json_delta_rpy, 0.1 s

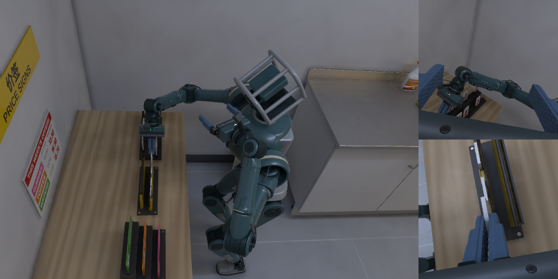R 493 -35 163, 1 55 -84, 100 -1 1, 4. L 262 119 545, 49 -87 -8, -87 -49 1, 110. Base. Camera 456 973 1314, -15 -68 -72, -99 10 11

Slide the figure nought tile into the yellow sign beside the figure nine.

{"right": {"position": {"x": 0.0, "y": -0.3, "z": -5.5}, "grip": 0.00}}
